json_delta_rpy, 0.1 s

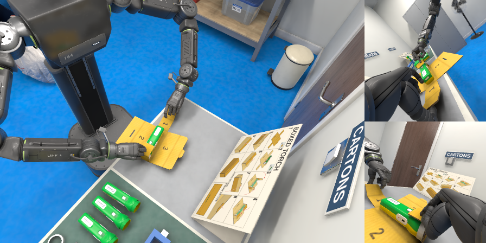R 504 -37 61, 9 61 -79, 72 50 47, 0, tips 18 37 67, 14 43 105, 5 37 63, -8 33 56, -18 33 50. L 440 164 37, 12 -33 -94, -33 88 -35, 37, tips 14 -5 95, 13 -73 96, 5 -37 62, -8 -34 56, -18 -33 50. Base. Camera 865 -252 917, -34 41 -84, 69 72 8

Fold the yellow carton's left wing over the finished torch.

{"left": {"position": {"x": 0.6, "y": -4.1, "z": 9.9}, "rotation": {"roll": -1.5, "pitch": 0.0, "yaw": -0.1}, "grip": 0.51, "thumb": {"thumb_x": -0.6, "thumb_y": 1.7, "thumb_z": 2.3}, "index": {"index_x": 0.9, "index_y": -2.2, "index_z": 2.3}}}
